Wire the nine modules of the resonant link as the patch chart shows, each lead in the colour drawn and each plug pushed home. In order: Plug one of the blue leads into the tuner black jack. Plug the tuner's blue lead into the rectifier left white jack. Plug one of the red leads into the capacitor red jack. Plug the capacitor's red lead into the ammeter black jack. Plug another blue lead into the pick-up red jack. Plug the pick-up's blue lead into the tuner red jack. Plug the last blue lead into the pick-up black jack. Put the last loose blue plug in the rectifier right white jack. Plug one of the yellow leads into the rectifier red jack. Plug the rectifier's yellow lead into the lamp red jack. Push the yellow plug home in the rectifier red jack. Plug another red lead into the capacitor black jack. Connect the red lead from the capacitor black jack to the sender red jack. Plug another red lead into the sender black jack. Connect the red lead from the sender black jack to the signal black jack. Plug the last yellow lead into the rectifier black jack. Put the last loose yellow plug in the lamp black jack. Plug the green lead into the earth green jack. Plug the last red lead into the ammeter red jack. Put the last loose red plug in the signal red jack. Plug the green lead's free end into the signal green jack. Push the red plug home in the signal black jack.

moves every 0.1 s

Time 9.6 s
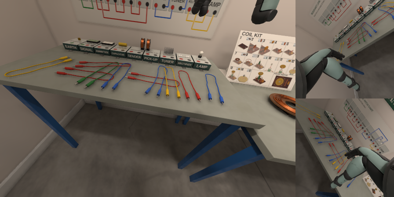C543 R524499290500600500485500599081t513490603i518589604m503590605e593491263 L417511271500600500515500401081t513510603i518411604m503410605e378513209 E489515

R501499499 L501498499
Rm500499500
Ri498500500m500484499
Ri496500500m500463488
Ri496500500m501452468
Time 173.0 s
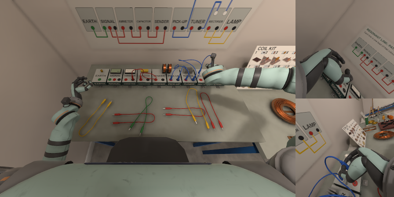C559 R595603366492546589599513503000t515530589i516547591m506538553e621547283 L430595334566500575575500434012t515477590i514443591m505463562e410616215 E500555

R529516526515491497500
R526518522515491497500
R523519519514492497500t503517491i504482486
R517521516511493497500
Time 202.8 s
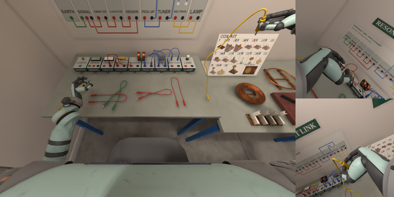C559 R586540339418536544549505587000t512530589i516546591m506538552e632572247 L430595334566500575575501434012t515477590i514443591m505463562e410616216 E500555

R486545520499494499500e488528507
R484543522501496501500e485529509
R482541525502499504500
R480538528504501506500
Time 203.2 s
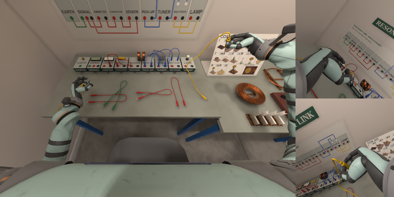C559 R579560350414532541544505590000t512530589i516546591m506538552e625585252 L430595334566500575575501434012t515477590i514443591m505463562e410616216 E500555

R478536530505503506500
R477535531506504507500
R476535531506504508500e461536515
R477535531506504507500e459533515
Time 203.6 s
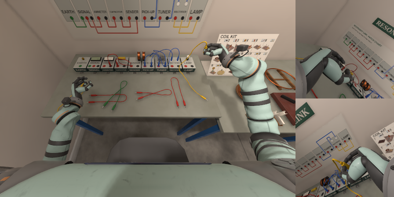C559 R569576364414519547548502588000t512530589i516546591m506538552e612600258 L430595334566500575575500434012t515477590i514443591m505463562e410616216 E500555

R477535532506505506500e458528515
R477535532504506506500e457524515
R477533533503508505500
R476532533502512502500
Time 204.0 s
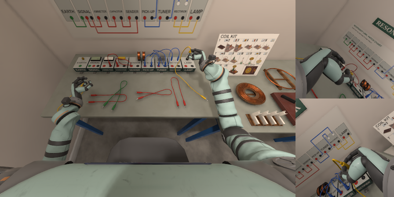C559 R559591379418510556556500583000t512530589i516546591m506538552e593610265 L430595334566500575575500434012t515477590i514443591m505463562e410616215 E500555

R476531533501514500500
R478530532500513500500e438508518
R481529529499512500500
R487529523499509500500
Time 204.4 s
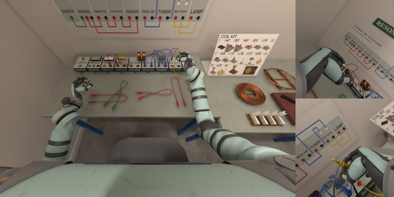C559 R551605393428510569569500572000t511530589i516546591m506538552e570613273 L430595334566500575575500434012t515477590i514443591m505463562e410616215 E500555

R493527518500505500500t507518490i505481484
R499526514
R501525512
R501523511
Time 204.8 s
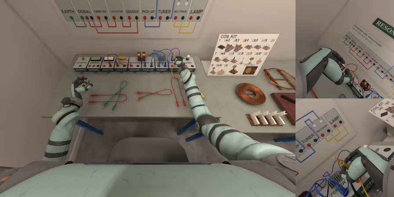C559 R549617400430509571571500570000t514530589i516546591m506538552e568610279 L430595334566500575575500434012t515477590i514443591m505463562e410616215 E500555

R502521510
R502515507
R502508503
hold
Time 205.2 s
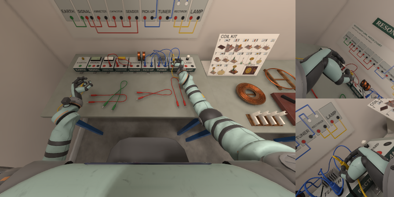C559 R550623403430510571571500570000t515530589i516546591m506538552e571605284 L430595334566500575575500434012t515477590i514443591m505463562e410616215 E500555

R501500499
R501499499
hold
hold
R498500499
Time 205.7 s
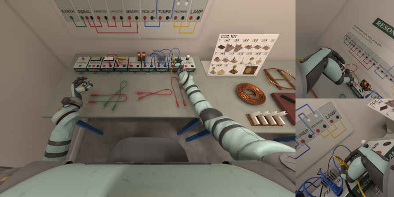C559 R550624403430510571571500570000t515530589i516546591m506538552e571605285 L430595334566500575575500434012t515477590i514443591m505463562e410616215 E500555

R497502498
R497504498
R498506499
R499504499
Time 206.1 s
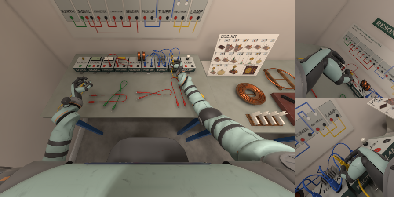C559 R549626403430510571571500570000t515530589i516546591m506538552e570604286 L430595334566500575575500434012t515477590i514443591m505463562e410616215 E500555

R500503499
hold
hold
R502501499497500497500t503519489i505482486
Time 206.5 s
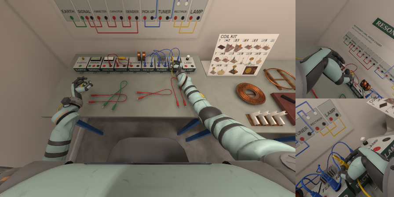C559 R548627403430510571571500570000t515529589i516546591m506538552e570604286 L430595334566500575575500434012t515477590i514443591m505463562e410616215 E500555

R503502499494500495500
R503503498492500493500
R504504498492500492500
R504507498494500494500
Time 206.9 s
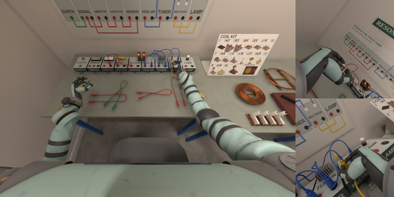C559 R550629403432524569571500570000t516529589i516546591m506538552e568606285 L430595334566500575575500434012t515477590i514443591m505463562e410616216 E500555

R502508499
R501510498
R502511498
R502511499
